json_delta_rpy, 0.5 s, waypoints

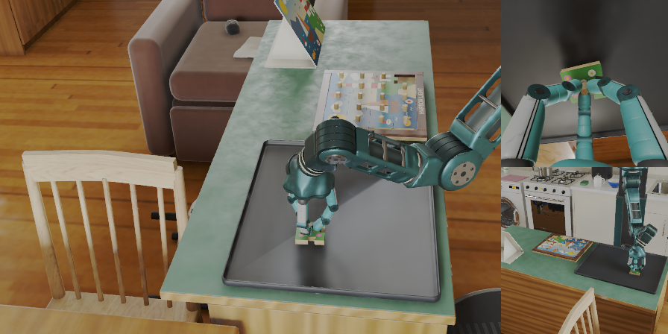R 565 103 36, 0 0 -100, -62 78 0, 7, tips 0 -12 151, 11 6 151, -10 6 151. Base. Camera 618 1096 879, 5 -82 -57, -100 0 -7

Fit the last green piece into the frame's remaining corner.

{"arm": {"position": {"x": 12.2, "y": -60.8, "z": 38.8}, "rotation": {"roll": 0.0, "pitch": -0.2, "yaw": -8.1}, "grip": 0.00, "thumb": {"thumb_x": 0.0, "thumb_y": 6.7, "thumb_z": -3.2}, "index": {"index_x": -8.7, "index_y": -5.3, "index_z": -5.0}, "middle": {"middle_x": 8.9, "middle_y": -5.4, "middle_z": -4.4}}}
